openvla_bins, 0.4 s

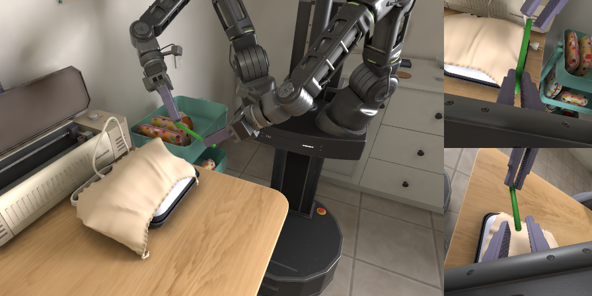R -132 -86 820, 38 92 -9, -2 -9 -100, 28. L -34 -22 806, -76 35 55, 35 -49 80, 11. Camera 620, 0 -82 -57

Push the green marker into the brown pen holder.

136 147 126 128 129 126 55 128 128 128 128 128 128 0
